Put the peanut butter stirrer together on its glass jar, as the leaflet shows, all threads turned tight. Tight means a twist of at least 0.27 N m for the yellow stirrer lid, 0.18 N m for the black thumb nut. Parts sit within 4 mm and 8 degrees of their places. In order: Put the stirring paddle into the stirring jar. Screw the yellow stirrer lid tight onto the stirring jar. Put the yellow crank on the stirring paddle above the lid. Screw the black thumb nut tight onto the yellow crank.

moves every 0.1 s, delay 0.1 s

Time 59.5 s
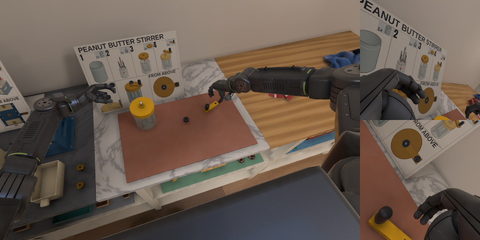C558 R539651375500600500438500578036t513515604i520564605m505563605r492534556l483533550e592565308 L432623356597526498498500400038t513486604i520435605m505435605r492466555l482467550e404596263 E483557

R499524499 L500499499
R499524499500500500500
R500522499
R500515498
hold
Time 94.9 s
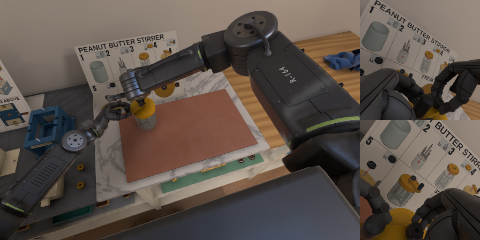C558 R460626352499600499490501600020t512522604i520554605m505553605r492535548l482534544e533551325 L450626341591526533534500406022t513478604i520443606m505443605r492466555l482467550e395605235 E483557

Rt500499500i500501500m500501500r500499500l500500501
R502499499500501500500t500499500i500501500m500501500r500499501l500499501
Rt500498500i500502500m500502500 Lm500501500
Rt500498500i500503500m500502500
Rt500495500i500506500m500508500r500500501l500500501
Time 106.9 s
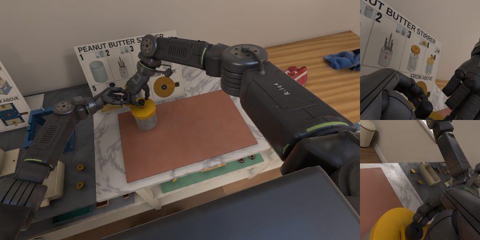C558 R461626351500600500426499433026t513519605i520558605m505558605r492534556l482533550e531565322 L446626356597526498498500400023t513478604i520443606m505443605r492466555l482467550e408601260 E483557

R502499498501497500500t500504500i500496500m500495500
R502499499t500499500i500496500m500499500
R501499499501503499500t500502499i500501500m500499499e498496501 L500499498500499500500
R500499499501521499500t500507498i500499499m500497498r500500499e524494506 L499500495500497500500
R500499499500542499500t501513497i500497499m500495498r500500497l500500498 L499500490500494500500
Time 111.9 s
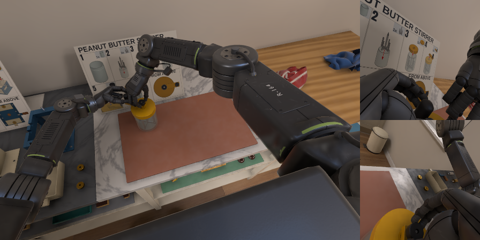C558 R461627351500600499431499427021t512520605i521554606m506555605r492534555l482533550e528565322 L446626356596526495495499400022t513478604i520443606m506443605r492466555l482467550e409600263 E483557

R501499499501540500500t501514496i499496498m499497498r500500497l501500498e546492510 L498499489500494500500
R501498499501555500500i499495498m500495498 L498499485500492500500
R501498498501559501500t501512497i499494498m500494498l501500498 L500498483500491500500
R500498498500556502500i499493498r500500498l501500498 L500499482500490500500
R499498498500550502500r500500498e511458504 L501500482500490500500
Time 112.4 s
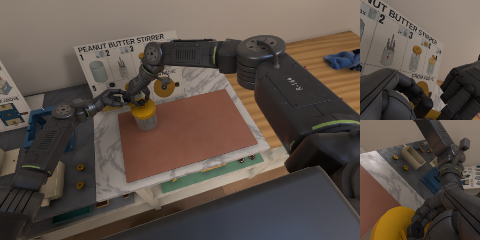C558 R461627351503600501404503473019t512523604i520554605m505555605r492534553l483533548e543560325 L446626353596526503503499400023t513478604i520443606m506443605r492466555l482467550e405604254 E483557

R499498498500545502500r500500498l500500498 L502500483501491500500m499501500
R501498498500540502500e489457500 L504500484501491500500
R502499497499541501500r500500498l500500498e497487500 L505499484500491500500
R502499498499546501500 L506499484500491499500m500501499
R501498500501553501500 L508499484500491499500
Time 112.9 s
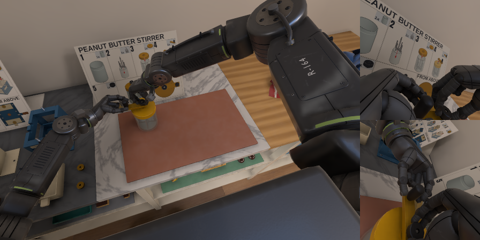C558 R461627351502600500408502539019t512522604i520553605m505555605r492534550l482533545e544544326 L446626347595527517518500402023t513478604i520443606m505442606r492466555l482467550e401607242 E483557

R501498501502559501500t503512497r500501498l500501499 L510499484500490500500
R501498500502563501500e475519498 L510500485500490500500
R501499499502564501500e462511496 L511499486500490500500
R501499499502550500500 L509498489501493499500m500501500
R501499499501530499500t502511497i499495498m500495498r500501499
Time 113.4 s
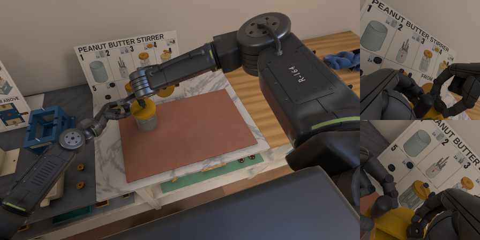C558 R461627351500600499468501595019t512522604i520553605m505555605r492535548l482534544e538552326 L449627341591527531532499405023t513478604i520443606m505443605r492466555l482467550e396605235 E483557

Rt501505499i499498499m500498499 Lm500502500
Rt500499500i500501500m500501500r500499500
Rt500499500r500499501 Lm501501500
R502499499t500499500i500502500m500502500
Rt500498500i500502500m500502500
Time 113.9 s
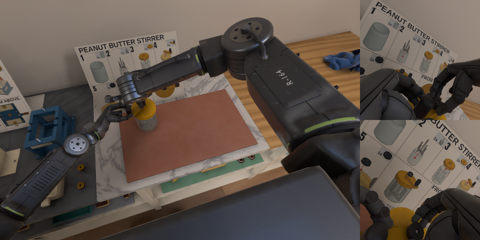C558 R461627351500600500493500600022t512521604i520555605m505556605r492534548l482534544e533553325 L451627340590526534535500406022t513478604i520443606m505444605r492466555l482467550e395605233 E483557

Rt500496500i500504500m500504500
Rt501494500i500508500m500507500r500500502l500500501
Rr500499505l500499504 Lm499500500
hold
R501498499501494501500t500499500 L501500500500501501500
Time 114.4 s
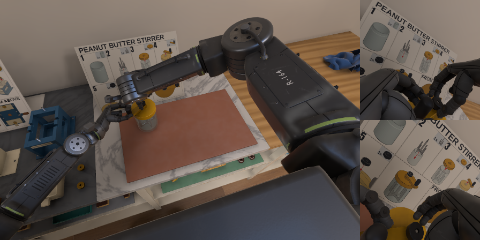C558 R461627351501600500493501600035t512515604i520563605m505563605r492534550l482533545e533553325 L451627340591526534535500406022t513478604i520443606m506444605r492466555l482467550e395605233 E483557

R501494499501474501500r500500502l500500501 L499500504499503501500e503503507
R502490499500453501500l500500501e533484505 L498500508500506501500e506505511
R503488499500440500500r500500502l500500501e538479504 L496499511500508500500
R503489498500437501500l500500502e530477502 L496498511500509500500
R502492498500441501500e519478500 L495498511500509500500
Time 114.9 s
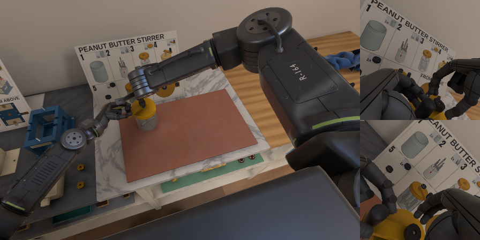C557 R461625351501600500452500588038t513514604i520564605m505564605r492533554l482533548e541548326 L450626342592527528530500404022t513478604i520443606m505444605r492466555l482467550e397605236 E483557

R501495499500448501500e510489500 L495498511500508500500
R500496500500455502500e508501500 L494499511500508500500
R500497501500459502500e510520501 L495500511500508500500
R499497500500460502500 L497499512500508500500
R500500499500459501500 L498499512500509500500
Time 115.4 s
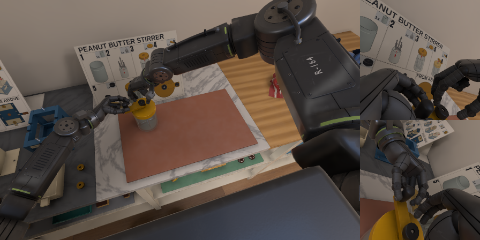C558 R461623351501600500407501536038t513514604i520564605m505564605r492533555l482533550e547545326 L448626346595526518518500402022t513478604i520443606m505444605r492466555l482467550e401606243 E483557

R501502499500456501500 L499499512500509500500
R501506499500451501500t500504500i500497500m500496500e478538495 L500499512500508500500
R500510498500444501500t500505500i500496500m500495500e458532493 L500499512500508501500
R500511498500445501500t500505500i500496500m500495500e446523491 L501499511501507501500
R500507497500461501500t500504500i500496500m500495500 L501499507500505501500
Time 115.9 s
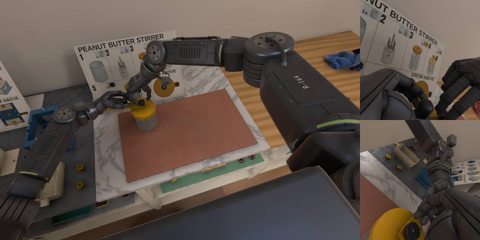C558 R461625351501600501407501464032t513517604i520562605m505561605r492533555l482533550e543561325 L447626352596526504504500400022t513478604i520443606m505444605r492466555l482467550e404604253 E483557

R500503497500479501500t500504500i500496500m500495500 L501499502
Rt500504500i500496500m500495500
Rt500504500i500496500m500501500 L502498498500500500500
R502499499500499499500t500499500i500496500m500501500 L501499498
Rt500499500i500496501
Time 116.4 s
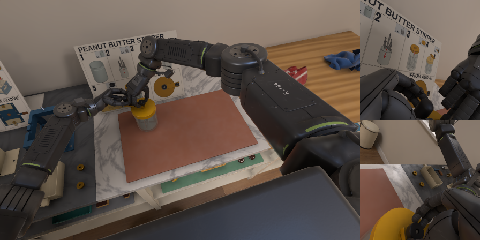C558 R461627351499600500425499434022t513521605i520555605m505556606r492533555l482533550e533565323 L447626354596527500500500400022t513478604i520443606m505444605r492466555l482467550e406603257 E483557

Rt500504499i499500500m500498499
R501499499501499500500t500507499i499499499m500497499r500501498l501500499
Rt500506499r500500498l501500498 L501499498500499500500
R501499498501506500500i500498499m500497499r500500498
R501499498500528500500r500500498l500500498 L501499499500500500500
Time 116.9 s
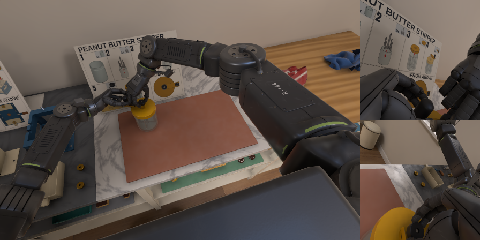C558 R461627351500600500426500433021t513522605i520555605m505556605r492534554l482533549e532564323 L447626353597526500500500400022t513478604i520443606m505444605r492466555l482467550e406603257 E483557

R501499499500549500500e545490507 L501499500
R501498499500560501500l500501499
R501498499500559502500t501505499i499498500m500496499r499501499l500501499e531465506
R500498498500553502500
R500498498500547502500r500501499l500500499e494452503
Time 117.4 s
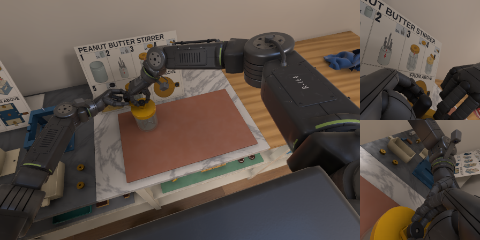C558 R461627351502600501401502489021t512523604i520555605m506556605r492534552l482534547e546558325 L447626354597526500500499400022t513478604i520443606m505443605r492466555l482467550e406603257 E483557

R500498498499542502500e491467501 L500499499
R501499497499540502500r500500499
R501499498499544501500
R502499499501553501500
R501499500501562501500t503505499m499496499
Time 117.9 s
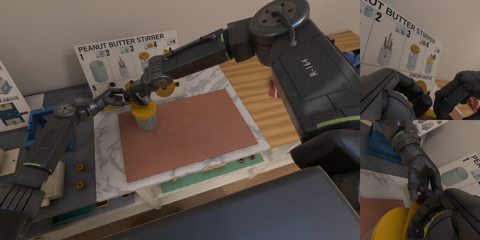C558 R461627351501600499414501552020t511523604i520555605m506556605r492535550l482534546e546546326 L447626354597526500500499400023t513478604i520443606m505443606r492466555l482467550e406603257 E483557

R501499500502567501500e471520497 Lm501501499
R501499499502555501500e468509497 Le502498503
R501499498502533501500
R501500498501514500500t505506499i499496499m500498499
hold
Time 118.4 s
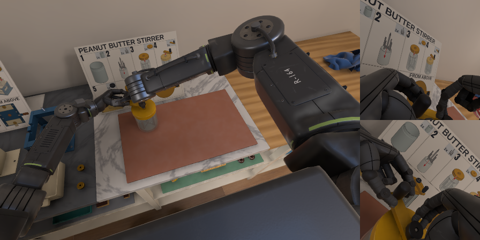C558 R461627351499600500477499597020t511522604i520555606m505555605r492535550l482534546e537553325 L447627354597526500500499400023t513478604i520443606m506442605r492466555l482467550e407603257 E483557

Rt504505499i500497499 Lm499502499
Rt503505499
hold
Ri499497499 Lm500502500
L500499498m500503500
